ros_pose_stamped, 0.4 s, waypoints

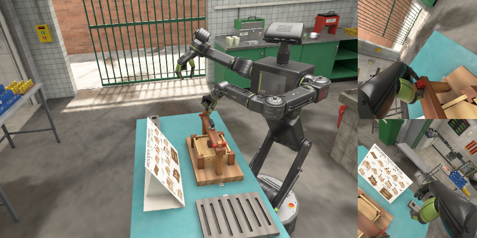R 484 -269 467, -1 0 -100, 94 -34 -1, 35, tips 15 22 124, 23 72 125, 6 72 125, -10 40 66, -22 39 59. L 368 -227 226, 29 -17 -94, 49 87 0, 17, tips 15 -24 124, 15 -69 125, 7 -43 74, -10 -40 66, -22 -40 59. Base. Camera 1233 695 903, -50 -71 -49, -80 60 -6
right_pose: {position: {x: 0.4836, y: -0.2694, z: 0.4674}, orientation: {x: -0.818, y: -0.576, z: 0.001, w: 0.003}}
right_gripper: {position: 0.0351}
right_thumb: {thumb_x: 0.0150, thumb_y: 0.0215, thumb_z: 0.1239}
right_index: {index_x: 0.0235, index_y: 0.0716, index_z: 0.1247}
right_middle: {middle_x: 0.0062, middle_y: 0.0716, middle_z: 0.1251}
right_ring: {ring_x: -0.0100, ring_y: 0.0403, ring_z: 0.0659}
right_little: {little_x: -0.0215, little_y: 0.0394, little_z: 0.0592}
left_pose: {position: {x: 0.3676, y: -0.2272, z: 0.2265}, orientation: {x: 0.250, y: 0.953, z: -0.044, w: 0.165}}
left_gripper: {position: 0.0169}
left_thumb: {thumb_x: 0.0152, thumb_y: -0.0244, thumb_z: 0.1241}
left_index: {index_x: 0.0151, index_y: -0.0692, index_z: 0.1253}
left_middle: {middle_x: 0.0065, middle_y: -0.0434, middle_z: 0.0739}
left_ring: {ring_x: -0.0101, ring_y: -0.0404, ring_z: 0.0659}
left_little: {little_x: -0.0218, little_y: -0.0395, little_z: 0.0592}
base: {forward: 0.0000, left: 0.0000, turn_left: 0.000}

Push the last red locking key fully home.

right_gripper: {position: 0.0347}
right_thumb: {thumb_x: 0.0146, thumb_y: 0.0210, thumb_z: 0.1239}
right_index: {index_x: 0.0235, index_y: 0.0715, index_z: 0.1247}
right_middle: {middle_x: 0.0062, middle_y: 0.0715, middle_z: 0.1251}
right_ring: {ring_x: -0.0099, ring_y: 0.0404, ring_z: 0.0658}
right_little: {little_x: -0.0211, little_y: 0.0391, little_z: 0.0592}
left_pose: {position: {x: 0.3627, y: -0.1885, z: 0.2538}, orientation: {x: 0.218, y: 0.963, z: -0.036, w: 0.156}}
left_gripper: {position: 0.0408}
left_thumb: {thumb_x: 0.0152, thumb_y: -0.0084, thumb_z: 0.1241}
left_index: {index_x: 0.0151, index_y: -0.0852, index_z: 0.1253}
left_middle: {middle_x: 0.0065, middle_y: -0.0436, middle_z: 0.0743}
left_little: {little_x: -0.0216, little_y: -0.0395, little_z: 0.0593}
